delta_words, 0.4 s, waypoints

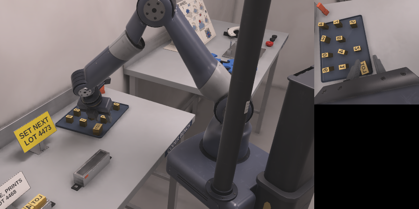R -167 679 1036, 19 87 45, 96 -6 -28, 39. Base. Camera 740, 2 51 86, 100 -4 0

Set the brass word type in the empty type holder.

R left 25 down 1 near 22 tipaway 3 ccw 5 tipleft 3 B500500500
